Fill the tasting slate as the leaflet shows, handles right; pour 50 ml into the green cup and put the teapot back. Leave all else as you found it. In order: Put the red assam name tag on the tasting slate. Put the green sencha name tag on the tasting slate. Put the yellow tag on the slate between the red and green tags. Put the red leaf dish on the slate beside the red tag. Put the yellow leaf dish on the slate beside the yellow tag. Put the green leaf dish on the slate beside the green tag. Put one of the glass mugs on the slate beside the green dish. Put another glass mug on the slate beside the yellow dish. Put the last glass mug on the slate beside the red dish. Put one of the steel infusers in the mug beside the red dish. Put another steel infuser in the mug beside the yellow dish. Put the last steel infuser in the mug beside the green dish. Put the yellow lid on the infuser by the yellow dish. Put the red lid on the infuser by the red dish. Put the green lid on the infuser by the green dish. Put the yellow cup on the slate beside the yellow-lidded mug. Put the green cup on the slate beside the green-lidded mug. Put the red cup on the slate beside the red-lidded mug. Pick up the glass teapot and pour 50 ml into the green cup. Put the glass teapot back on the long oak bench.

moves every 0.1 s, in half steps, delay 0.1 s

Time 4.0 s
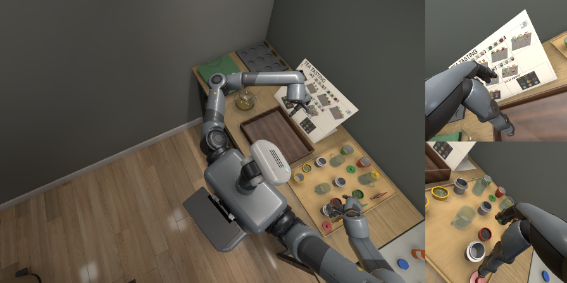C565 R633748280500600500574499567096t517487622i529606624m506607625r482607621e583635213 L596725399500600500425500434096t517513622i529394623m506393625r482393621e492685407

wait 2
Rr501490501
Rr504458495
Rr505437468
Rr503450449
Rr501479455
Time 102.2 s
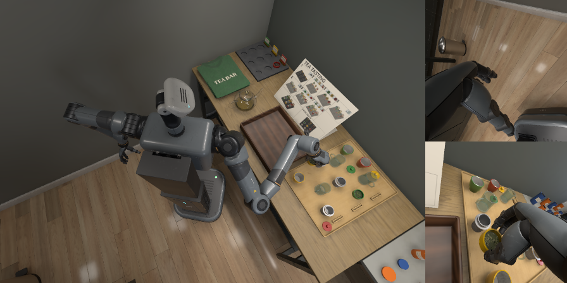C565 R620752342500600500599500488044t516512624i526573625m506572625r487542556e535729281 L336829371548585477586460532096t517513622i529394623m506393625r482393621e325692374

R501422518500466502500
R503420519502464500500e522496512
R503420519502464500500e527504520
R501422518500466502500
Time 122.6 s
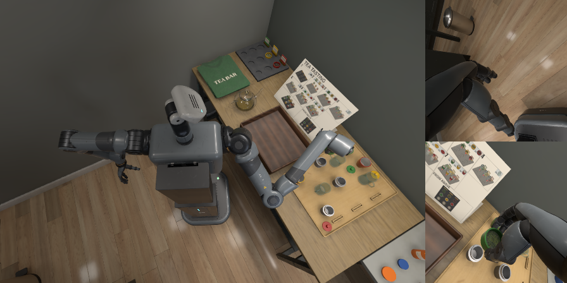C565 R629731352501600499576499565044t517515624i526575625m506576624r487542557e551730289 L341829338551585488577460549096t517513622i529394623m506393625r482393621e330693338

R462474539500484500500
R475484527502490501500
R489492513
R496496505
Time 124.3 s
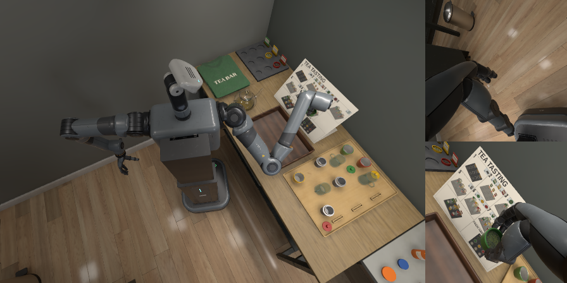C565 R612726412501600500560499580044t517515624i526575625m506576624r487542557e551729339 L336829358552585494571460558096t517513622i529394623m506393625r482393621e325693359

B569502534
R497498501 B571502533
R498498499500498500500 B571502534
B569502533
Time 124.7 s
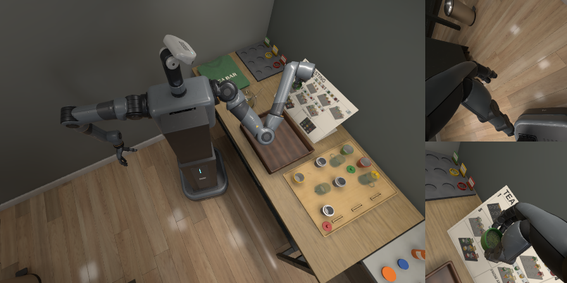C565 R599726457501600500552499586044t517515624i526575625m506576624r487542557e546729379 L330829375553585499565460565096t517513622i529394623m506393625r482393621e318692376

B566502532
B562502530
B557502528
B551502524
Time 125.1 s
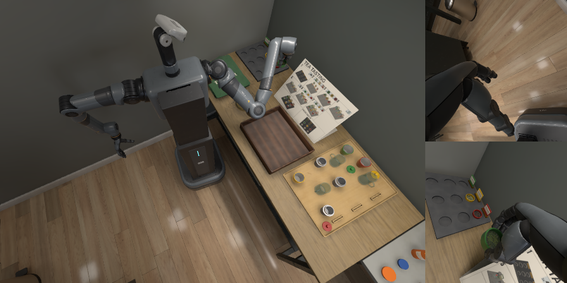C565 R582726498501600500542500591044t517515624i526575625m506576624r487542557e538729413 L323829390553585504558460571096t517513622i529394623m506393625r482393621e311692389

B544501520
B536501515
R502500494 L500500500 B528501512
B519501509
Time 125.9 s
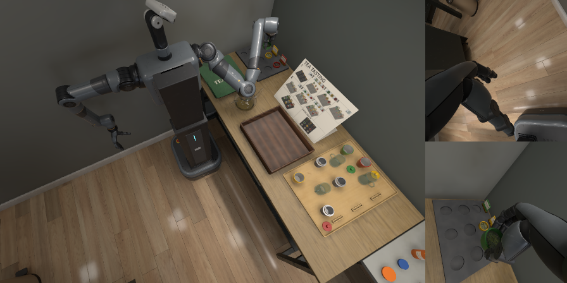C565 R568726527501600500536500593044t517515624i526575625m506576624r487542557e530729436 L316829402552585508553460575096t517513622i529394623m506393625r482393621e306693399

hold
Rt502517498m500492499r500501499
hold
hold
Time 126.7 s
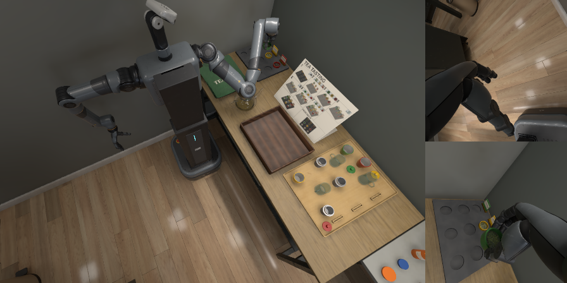C565 R567726527501600500536499593044t517515624i526576625m506577625r486543556e530729436 L316829402552585508553460575096t517513622i529394623m506393625r482393621e306693398

R515518528500488500500
R527532547500480500500
R536544564500472500500
R538552577500466500500
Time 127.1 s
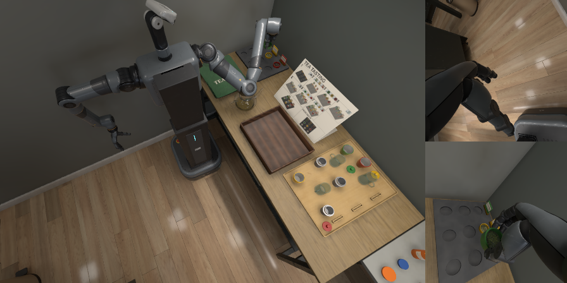C565 R572731535501600500525500597044t517515624i526576625m506577625r486543556e534729443 L316829402552585508553460575096t517513622i529394623m506393625r482393621e306693398

R537556584500464500500
R530558588500464500500
R519558591501462499500
R504558592503462500500
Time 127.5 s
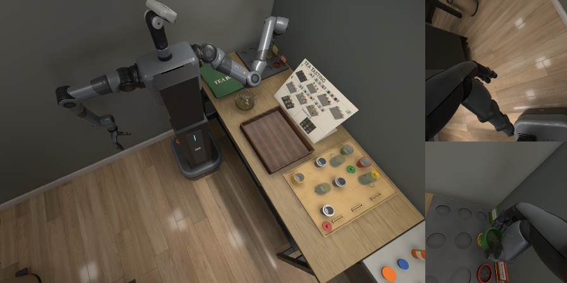C565 R579743553500600499499501600044t517515624i526576625m506577625r486543556e540726459 L316829402552585508553460575096t517513622i529394623m506393625r482393621e306693398

R493560592503462500500
R480558591501462499500
R470556590501464499500
R470554582501468499500
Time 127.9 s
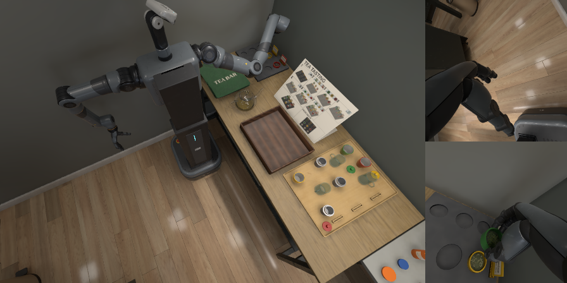C565 R576756573501600500471500596044t517515624i526576625m506577625r486543556e541724478 L316829402552585508553460575096t517513622i529394623m506393625r482393621e306693398

R474554569500472500500
R480554547500480500500
R487550526503490500500
R495544509503496500500
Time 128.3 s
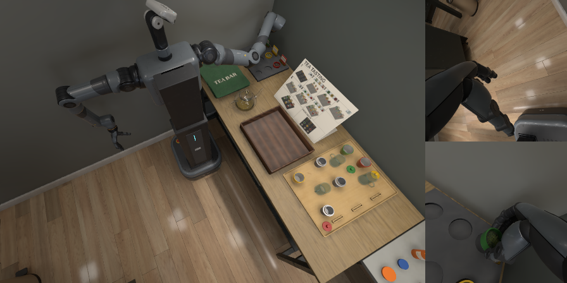C565 R572767586501600500455500589044t517515624i526576625m506577625r486543556e538723491 L316829402552585508553460575096t517513622i529394623m506393625r482393621e306693398

R499536501
R500520500
hold
hold
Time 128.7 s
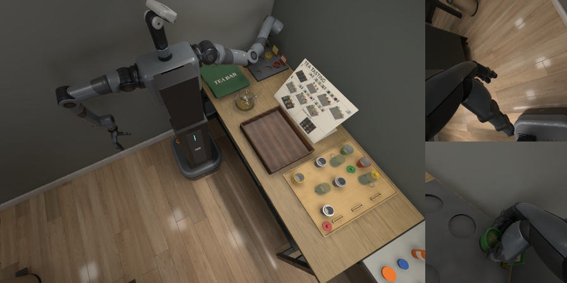C565 R571773586501600501454500589044t517515624i526576625m506577625r486543556e536725492 L316829402552585508553460575096t517513622i529394623m506393625r482393621e306693398

hold
R500502500503500497500
R501506501504500496500
R503510500504500496500
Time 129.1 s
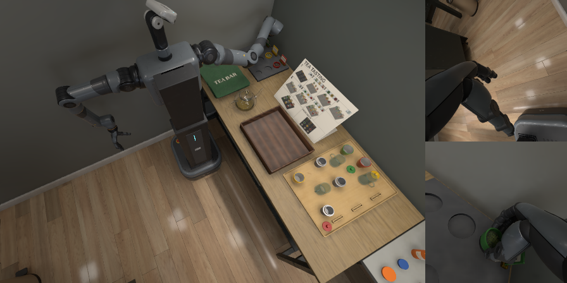C565 R572774586502600502454499589044t517515624i526576625m506577625r486543556e536726491 L316829402552585508553460575096t517513622i529394623m506393625r482393621e306693398

R501512501
R500514500
R500512500
R500508500
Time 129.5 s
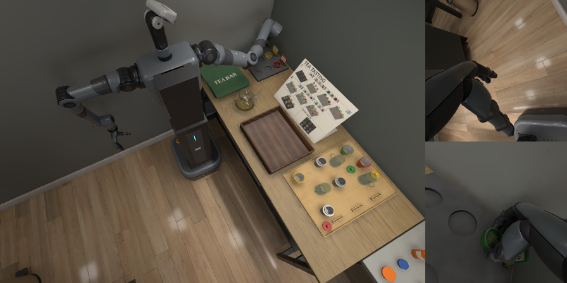C565 R572777587503600504454498589044t517515624i526576625m506577625r486543556e536727491 L316829402552585508553460575096t517513622i529394623m506393625r482393621e306693398

hold
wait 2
Rt500508499i500496499m500496499
R500500500500498500500t500499500i500499500m500499500
Ri500501500m500501500
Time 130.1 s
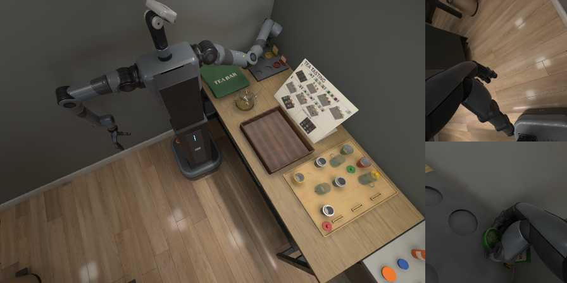C565 R572777587503600504454498589045t517515624i526576625m506577625r486543556e536727491 L316829402552585508553460575096t517513622i529394623m506393625r482393621e306693398

R500500500500500500500t500499500i500502500m500502500
Rt500499500i500503500m500503500
R500496500t500498500i500503500m500503500
R500482500t500493500i501509500m500508500r500498504
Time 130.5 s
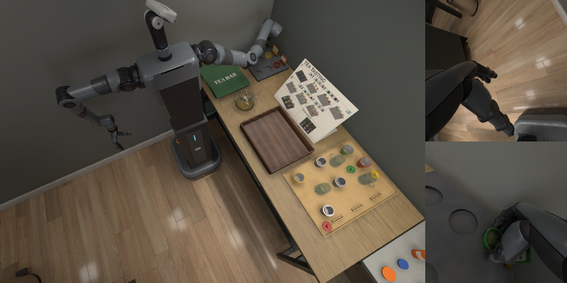C565 R572777587503600504453498588051t517512624i526579625m506580625r486543556e536727491 L316829402552585508553460575096t517513622i529394623m506393625r482393621e306693398

R500464500500502500500t500491500i501511500m500510500r500497506
R497444494500504500500t500493500i501508500r500498507
R494428486500508500500t500497500m500504499r500499506
R488418475500518500500r500500504
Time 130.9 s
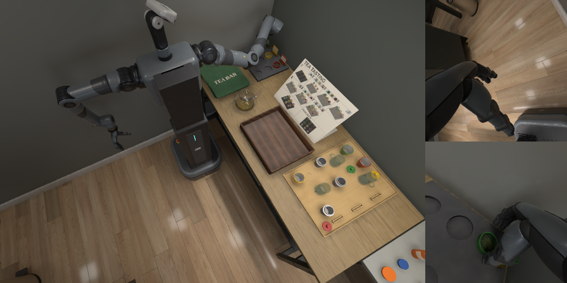C565 R571766585504600504456498590069t517504624i527589625m506589625r487540564e538725487 L316829402552585508553460575096t517513622i529394623m506393625r482393621e306693398

R479416461500528500500
R474420451500534500500r500500501
R474424449499536501500r500500501
R474428449499538501500
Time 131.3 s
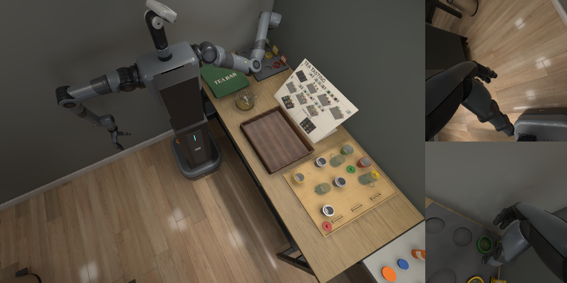C565 R566749576504600503478498598069t517504624i527589625m506590624r487540566e540726472 L316829402552585508553460575096t517513622i529394623m506393625r482393621e306693398

R473430447499538501500e501498443
R473430447500536503500e500496450
R471428449500536503500
R471428449499538501500
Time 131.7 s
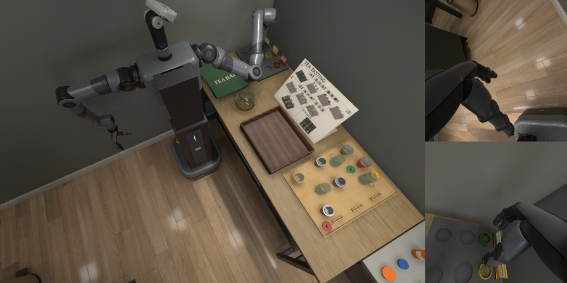C565 R560734564504600502505498600069t517504624i527589625m506590624r487540567e540726460 L316829402552585508553460575096t517513622i529394623m506393625r482393621e306693398

R473430450499536501500
R477438454499532501500
R480446460499528501500
R486458471499522501500
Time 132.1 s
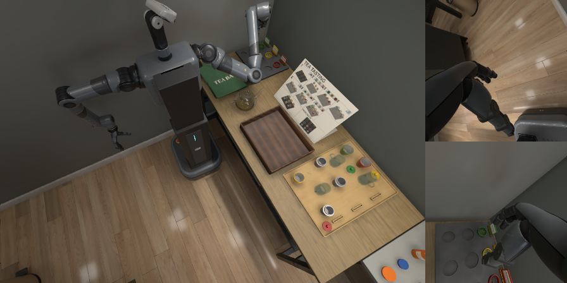C565 R555720554503600501529498596069t517504624i527589625m506590624r487540567e540725456 L316829402552585508553460575096t517513622i529394623m506393625r482393621e306693398

R489472482499514501500
R494488492497506500500
R499498499497502500500
R500500500
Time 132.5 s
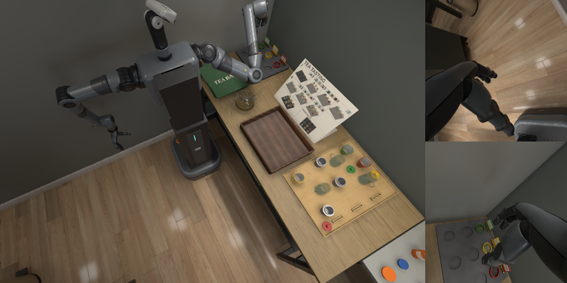C565 R554716551503600500536499593069t517504624i527589625m506590624r487540567e540724456 L316829402552585508553460575096t517513622i529394623m506393625r482393621e306693398

hold
hold
B495500494
B485500482
B474501468
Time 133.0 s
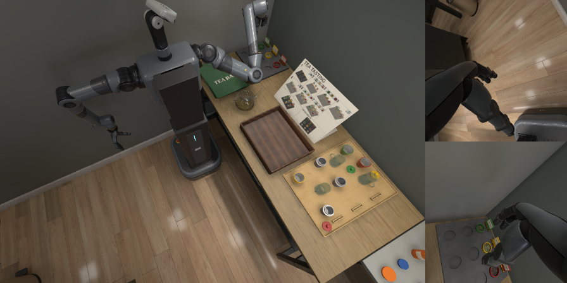C565 R555717549503600499537499593069t517504624i527589625m506590624r487540567e542724452 L316829402553585507554460574096t517513622i529394623m506393625r482393621e306693398

R508498488 L503498497 B464501457
B456502448
R503498492 B448503439
B442504431
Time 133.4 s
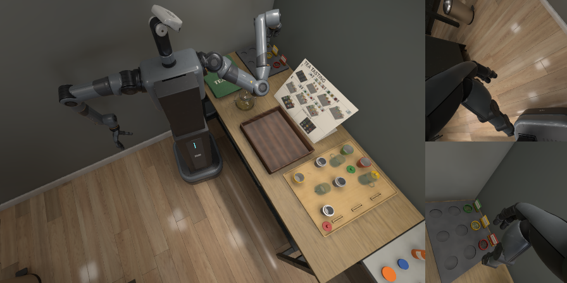C565 R577717515503600499549499587069t517504624i527589625m506590624r487540567e551724417 L320829403553585500564460566096t517513622i529394623m506393625r482393621e309693401

L500500500 B438504428
B436504426
R499498497 B435505424
B437505424
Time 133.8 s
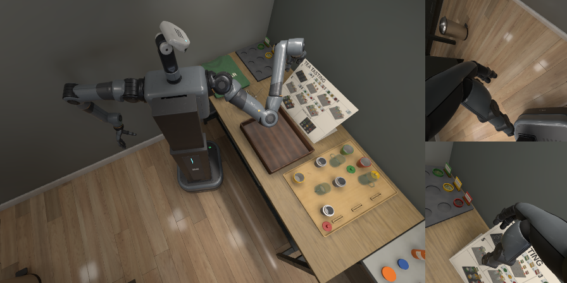C565 R601716455502600499567499574069t517504624i527589625m506590624r487540567e553724365 L325829403552585488577460550096t517513622i529394623m506393625r482393621e315693404

B440504429
R497500503 B445503437
B452503444
B460502452
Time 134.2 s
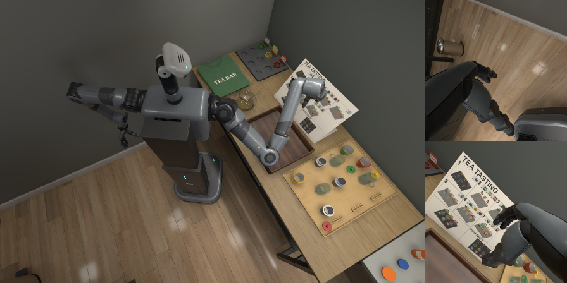C565 R611716396502600499581499559069t517504624i527589625m506590624r487540567e546724320 L330829402548585478586460533096t517513622i529394623m506393625r482393621e320693405

R499500506 L500502502 B469502464
B479501477
R499500510 B490501489
L498500502
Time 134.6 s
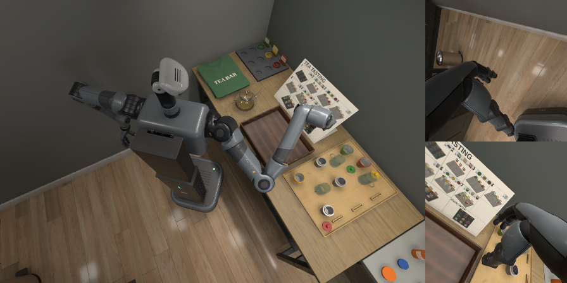C565 R611716367502600499586499550069t517504624i527589625m506590624r487540567e541724302 L332829401546585473588460525096t517513622i529394623m506393625r482393621e322693405

R501500510
hold
hold
hold
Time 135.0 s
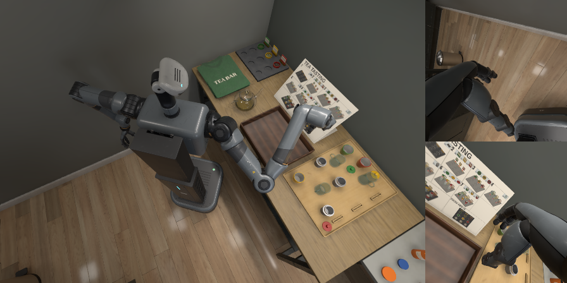C565 R611716369502600498586499551069t517504624i527589625m506590624r487540567e541724303 L332829401546585473588460525096t517513622i529394623m506393625r482393621e322693405

hold
hold
hold
hold
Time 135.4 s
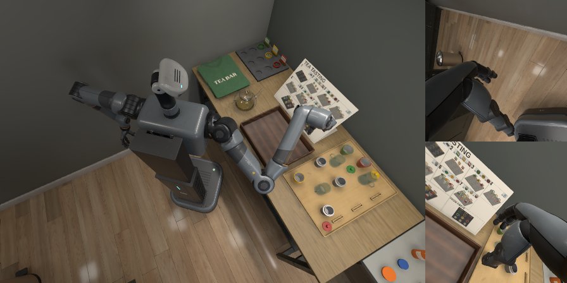C565 R611716368502600498587499550069t517504624i527589625m506590624r487540567e541724303 L332829401546585473588460525096t517513622i529394623m506393625r482393621e322693405

R510508495500506500500
R525518488500512500500
R541528483500520500500
R554538480500526500500
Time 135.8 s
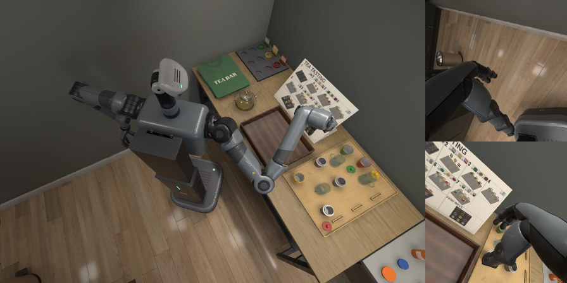C565 R614719366502600498589499545069t517504624i527589625m506590624r487540567e541724303 L332829401546585473588460525096t517513622i529394623m506393625r482393621e322693405

R564546474500530500500
R570550471502534498500
R574552469502536498500
R574552469500536498500
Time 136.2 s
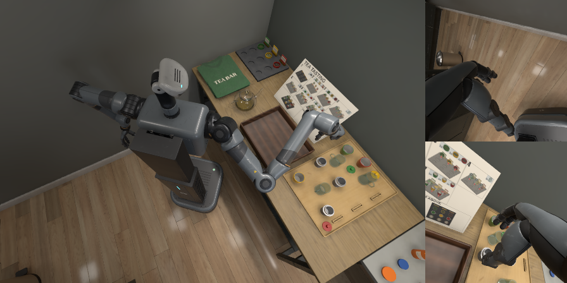C565 R628729361501600499597500523069t517504624i527589625m506590624r487540567e543725305 L332829401546585473588460525096t517513622i529394623m506393625r482393621e322693405

R574552469500536498500e521494518
R574552469500536498500
R574550469500536498500
R572552471500536498500
